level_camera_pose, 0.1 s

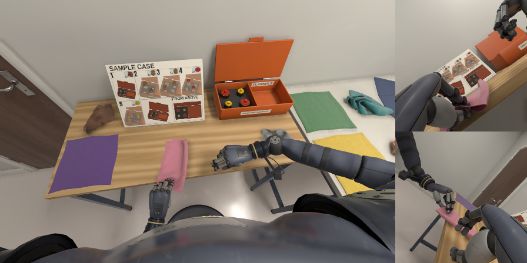R 93 607 207, -50 87 -7, -86 -50 -13, 28, tips 15 25 124, 24 69 125, 6 68 125, -10 40 66, -21 39 60. L -114 665 159, 10 57 82, -8 82 -57, 0, tips 15 -37 125, 23 -50 125, 6 -50 126, -10 -40 62, -21 -40 56. Base. Head -8 58. Camera 1525, 0 85 53, 100 0 0
R523652302450587493414450487028t500500500i500500500m500500500r500500500l500500500 L471666290510557582492582443000t500500500i500500500m500500500r500500500l500500500 B500500500 E500500

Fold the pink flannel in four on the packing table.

Lt506461480i495519491m497519488r500500497l500500499
